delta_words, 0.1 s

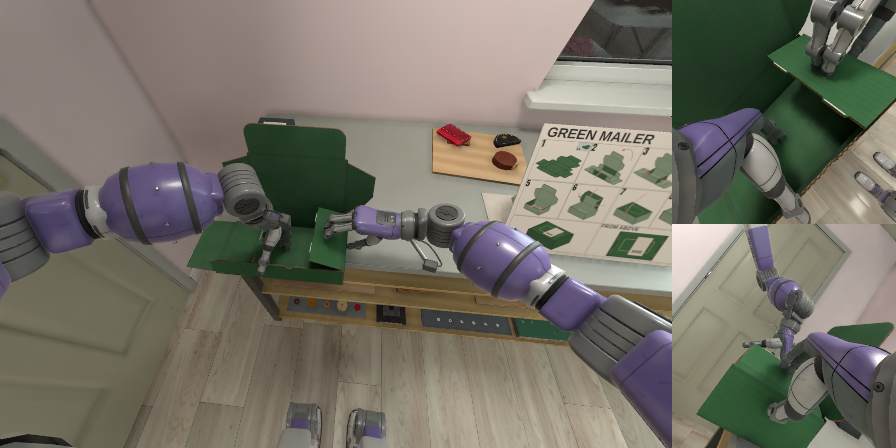R 10 500 305, -66 74 10, -74 -67 10, 55, tips 15 12 124, 24 83 125, 6 81 125, -10 40 66. L -143 543 288, -14 88 -45, -28 -47 -84, 96, tips 15 19 120, 22 -95 127, 6 -97 125, -10 -40 66. Base. Head 5 55. Camera 1383, 0 82 57, 100 0 0

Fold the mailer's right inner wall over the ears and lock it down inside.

R left 4 down 4 away 2 tipnear 1 ccw 1 tipright 8 open 1t499500500i500499500m500500501r500500500 L left 3 down 14 near 8 tipnear 3 tipleft 1t500495502i501496500m501494500r500500500 B500500500 E499500
